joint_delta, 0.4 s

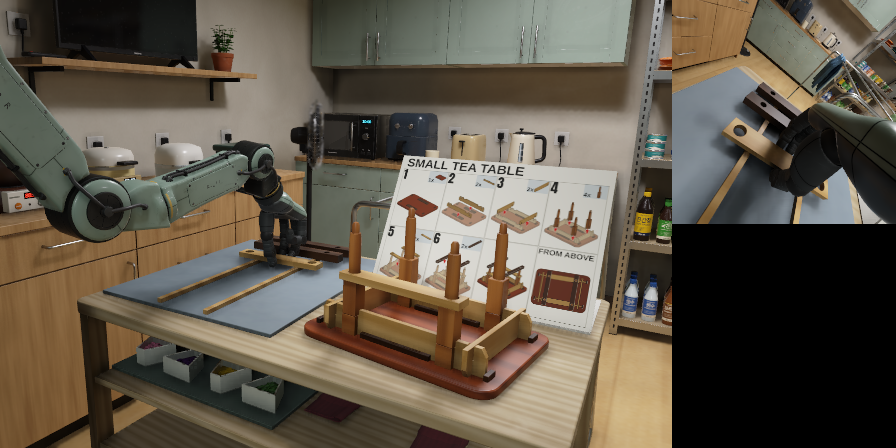R joints 16 29 76 6 -68 -10, 751 -154 30, 0 -1 -100, 99 -11 0, 34, tips 20 29 148, 31 81 150, 8 83 150, -13 48 80. Torso joints 655. Base. Camera -320 -729 381, 90 37 -22, 38 -92 2

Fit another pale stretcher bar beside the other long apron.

R500500500500500500481t501507498i499496499m500494498r500500498 B500500500
